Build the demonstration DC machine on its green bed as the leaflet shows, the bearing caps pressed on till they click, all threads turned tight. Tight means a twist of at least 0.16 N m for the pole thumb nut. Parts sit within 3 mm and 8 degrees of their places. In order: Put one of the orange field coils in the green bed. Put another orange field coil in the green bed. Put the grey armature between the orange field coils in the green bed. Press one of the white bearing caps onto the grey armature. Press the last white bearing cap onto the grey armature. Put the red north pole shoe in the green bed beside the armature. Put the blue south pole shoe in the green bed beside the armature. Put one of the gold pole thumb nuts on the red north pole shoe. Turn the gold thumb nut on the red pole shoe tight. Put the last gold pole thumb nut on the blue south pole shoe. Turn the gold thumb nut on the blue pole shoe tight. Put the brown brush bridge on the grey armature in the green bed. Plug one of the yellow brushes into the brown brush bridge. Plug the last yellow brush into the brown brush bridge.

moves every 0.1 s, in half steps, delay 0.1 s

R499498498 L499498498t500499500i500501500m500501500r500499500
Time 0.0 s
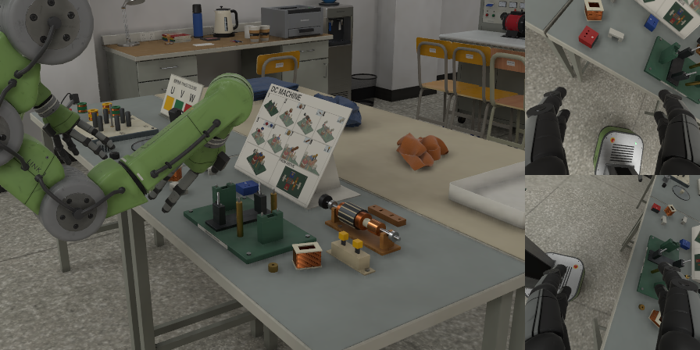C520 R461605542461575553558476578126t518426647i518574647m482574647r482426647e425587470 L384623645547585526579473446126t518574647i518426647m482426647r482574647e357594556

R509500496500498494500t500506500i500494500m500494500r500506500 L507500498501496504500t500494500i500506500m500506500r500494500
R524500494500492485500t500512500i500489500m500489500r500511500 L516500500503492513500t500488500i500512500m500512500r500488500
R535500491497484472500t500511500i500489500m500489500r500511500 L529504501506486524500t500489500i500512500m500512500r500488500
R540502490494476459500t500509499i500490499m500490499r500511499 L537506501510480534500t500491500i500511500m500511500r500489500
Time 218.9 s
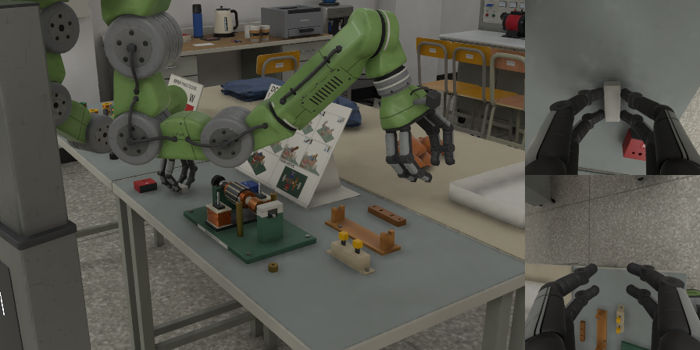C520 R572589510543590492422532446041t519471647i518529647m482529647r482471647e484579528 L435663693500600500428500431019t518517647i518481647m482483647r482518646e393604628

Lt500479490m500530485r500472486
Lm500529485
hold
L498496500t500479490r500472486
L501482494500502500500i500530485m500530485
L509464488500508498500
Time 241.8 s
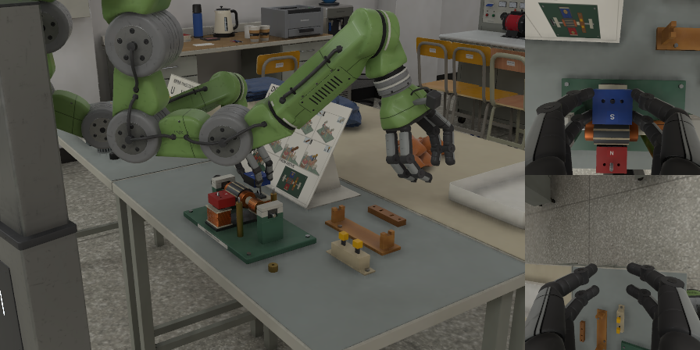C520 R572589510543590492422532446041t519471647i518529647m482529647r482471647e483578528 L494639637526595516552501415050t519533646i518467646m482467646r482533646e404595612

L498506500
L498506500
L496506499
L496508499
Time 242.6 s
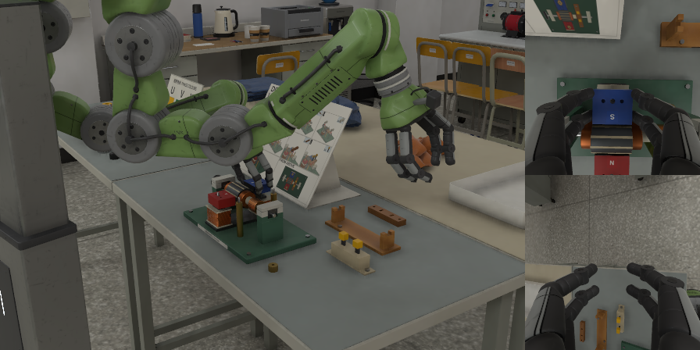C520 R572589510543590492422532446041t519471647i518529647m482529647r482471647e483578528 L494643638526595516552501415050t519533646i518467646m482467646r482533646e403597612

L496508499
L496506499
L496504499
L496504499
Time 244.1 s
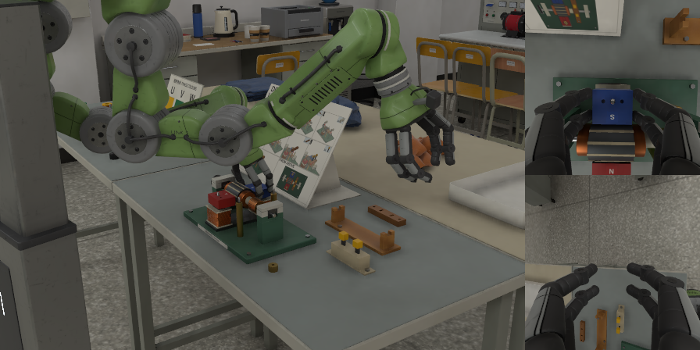C520 R572589510543590492422532446041t519471647i518529647m482529647r482471647e483578528 L494647637526595516552501415055t519535646i518464646m482464646r482536646e403598612

hold
Lr500503500
L498486500
L498468500t499500500i500500501m500501500r500500501
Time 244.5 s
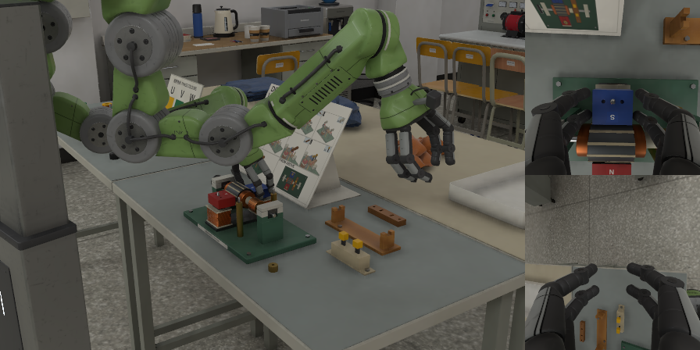C520 R572589510543590492422532446041t519471647i518529647m482529647r482471647e483578528 L494647637526595516552501415063t519540646i518460646m482461646r482540646e403598612

L499448496500502500500t499494500i500506500m500506500r500494500
L499434487498504501500t500488500i500512500m500512500r500488500
L499432465492508498500t500488500i500512500m500512500r500488500
L502442436488514497500t500499500i500502500m500502500r500498500
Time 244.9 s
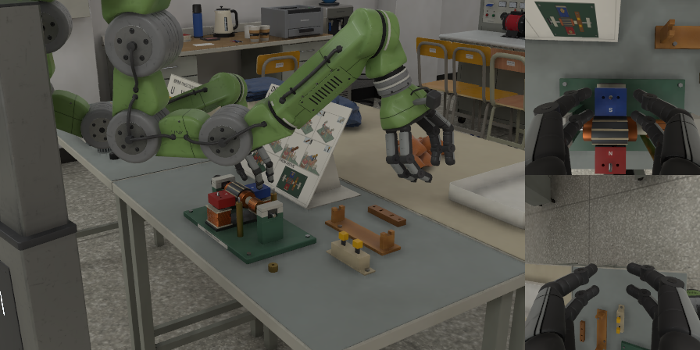C520 R572589510543590492422532446041t519471647i518529647m482529647r482471647e483578528 L495635635526595515550499414049t518532646i518467646m482467646r482533646e404593612

L503456416487516493500t500493499i500512498m500512498r500488498
L504472404487516486500t500498500i500503500m500503500r500497500
L503486400491516487500t500496500i500504500m500504500r500496500e482512481
Re502500499 L504498398496516491500t500495499i500508498m500508498r500492498e495514480
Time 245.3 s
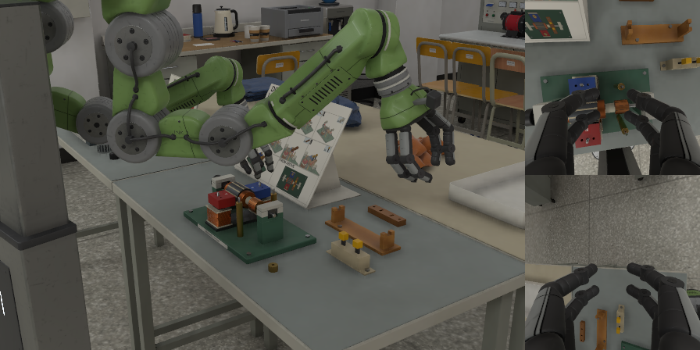C520 R572589510543590492422532446041t519471647i518529647m482529647r482471647e484578528 L496627616534594503540489409035t518526646i518475646m482476646r482525646e401592608

L508510399501516496500t500486496i500521493m500520493r500479493
L509520401502514500500t500498500i500503500m500503500r500497500
L507532403502514509500t500504502i500493503m500492503r500508503
L507538407503514519500r500513504
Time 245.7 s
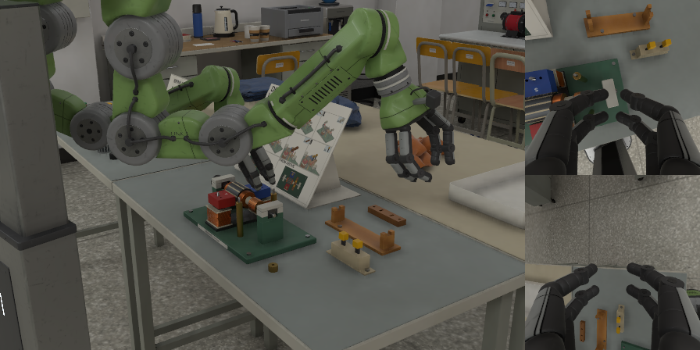C520 R572589510543590492422532446041t519471647i518529647m482529647r482471647e484578528 L499630594535594500529489405018t518519645i518486644m482486644r482514644e404593603

L508550411504516534500
L511560416502516548500
L510566430499514551500m500499500
L506568446498512547500
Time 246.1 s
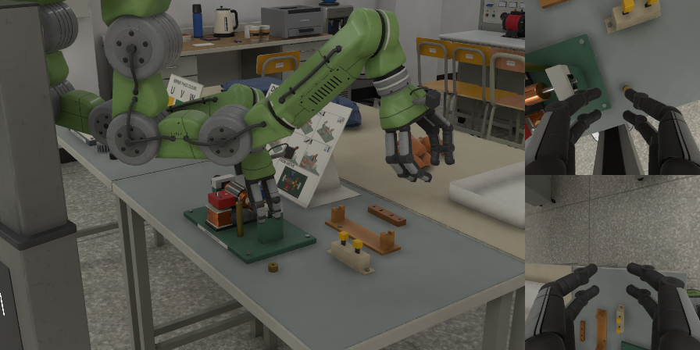C520 R571589510543590491422532446041t519471647i518529647m482529647r482471647e484578528 L500640576512599500521498402033t518525647i518476647m482475647r482525646e419587597

L499560465495510534500
L494544482496504517500
L493528494497500505500
hold
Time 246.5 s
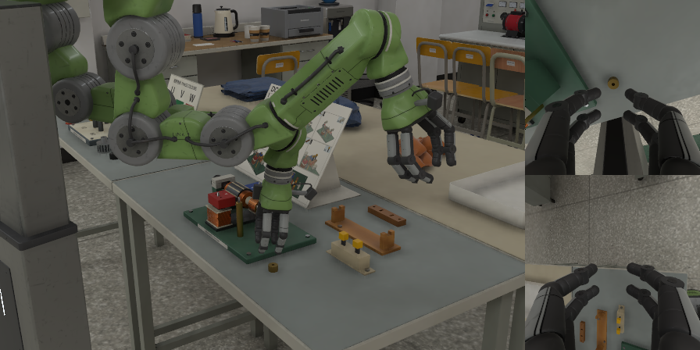C520 R572590510543590492422532446041t519471647i518529647m482529647r482471647e483578528 L501654567484599498514501401033t518525647i518476647m482475647r482525646e437581590

hold
hold
hold
hold
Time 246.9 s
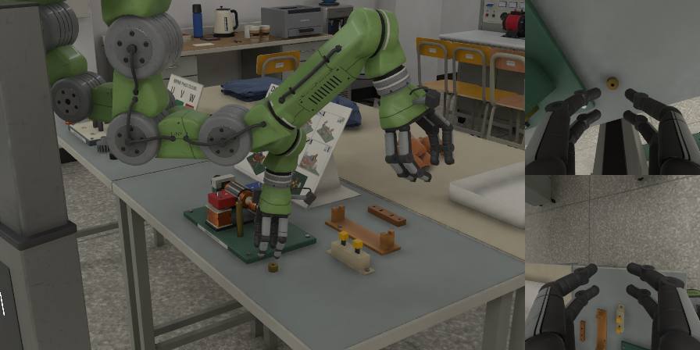C520 R571589510543590492422532446041t519471647i518529647m482529647r482471647e483578528 L500655567485599498514500401033t518525647i518476647m482475647r482525646e437581590

hold
L498500501
hold
L498498501
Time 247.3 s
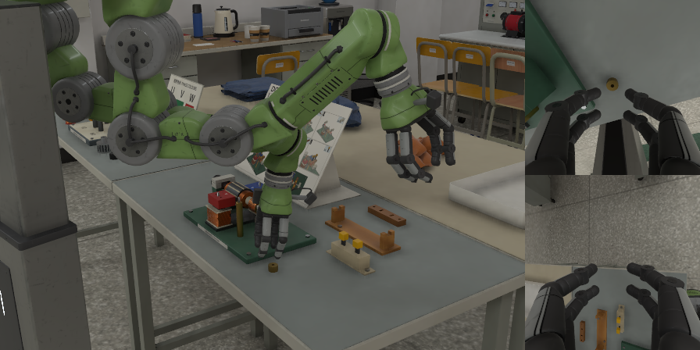C520 R572589510543590492422532446041t519471647i518529647m482529647r482471647e483578528 L501655567485599498514500401033t518525647i518476647m482475647r482525646e437581591

hold
hold
L496510501
L494524500
L492534500500502500500
